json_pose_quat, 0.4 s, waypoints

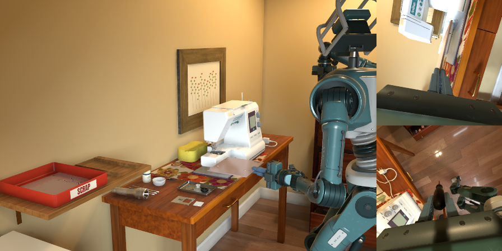R 213 -451 1139, 0 0 -100, -97 24 0, 25. L 386 72 837, 96 -26 1, 1 -1 -100, 3. Base. Camera -148 1597 1382, 48 -85 -21, -87 -49 -2
{"right": {"position": [0.213, -0.451, 1.139], "rotation": [0.003, 0.618, -0.787, 0.000], "gripper": 0.025}, "left": {"position": [0.386, 0.072, 0.837], "rotation": [0.430, -0.429, 0.558, -0.565], "gripper": 0.003}, "base": [0.000, 0.000, 0.000]}

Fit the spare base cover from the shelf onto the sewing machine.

{"right": {"position": [0.213, -0.450, 1.139], "gripper": 0.000}, "left": {"position": [0.403, -0.024, 0.797], "rotation": [0.432, -0.428, 0.558, -0.565], "gripper": 0.000}}
